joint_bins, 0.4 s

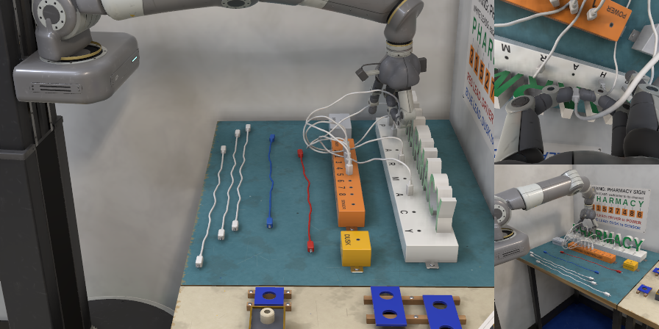R joints 10 76 55 56 148 -79 126, 775 186 914, 3 8 -100, -37 93 6, 6, tips 0 -17 157, 30 95 176, 0 12 159, -30 95 176. Torso joints 839. Base. Camera 768 -1593 1660, -18 88 -44, 98 18 -3

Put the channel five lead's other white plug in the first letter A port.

124 139 123 122 122 137 125 0 128 128 128 128 128 128 128 128 128 128 128 128 128 128 128 128
